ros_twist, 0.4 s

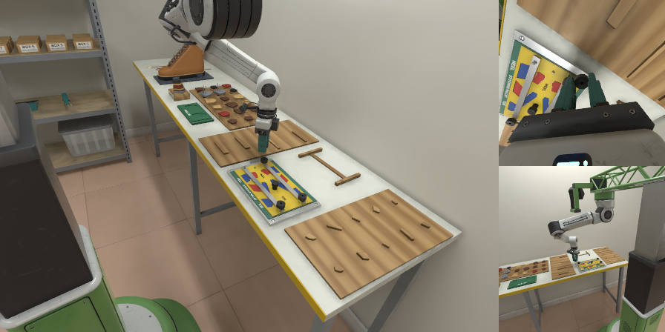R 595 172 925, 1 0 -100, 79 62 0, 26. Base. Camera 20 -512 1450, 50 66 -57, 82 -57 5

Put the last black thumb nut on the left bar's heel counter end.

twist: {linear: {x: -0.198, y: -0.046, z: 0.000}, angular: {x: 0.01, y: 0.00, z: 0.76}}
gripper: {position: 0.000}
cmd_vel: {linear: {x: 0.000, y: 0.000}, angular: {z: 0.000}}
